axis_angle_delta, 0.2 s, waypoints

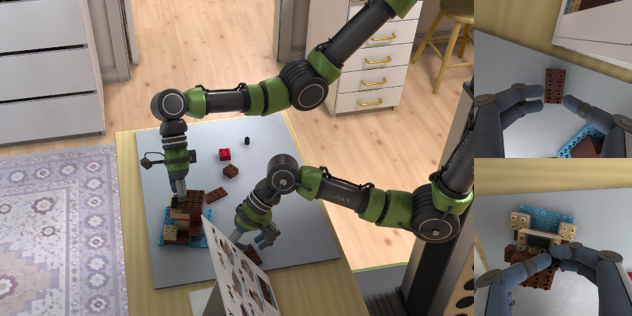R 681 -54 109, 0 0 -100, 6 -100 0, 3, tips 0 -10 127, 12 5 127, -12 15 131. L 526 92 38, 1 0 -100, 97 25 0, 23, tips 0 21 129, 12 -20 131, -12 -20 131. Base. Camera 733 989 1200, -14 -72 -68, -98 19 0

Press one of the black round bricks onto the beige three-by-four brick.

right position: 0.0 0.2 -0.1; gripper: 0.0; thumb: 0.0 0.2 -0.1; index: 0.0 0.1 0.1; middle: 0.0 -0.8 -0.3
left position: 0.0 0.0 0.0; gripper: 2.3; thumb: 0.0 0.1 0.0; index: 0.0 0.0 0.0; middle: 0.0 0.0 -0.1
base: 0.0 0.0 0.0
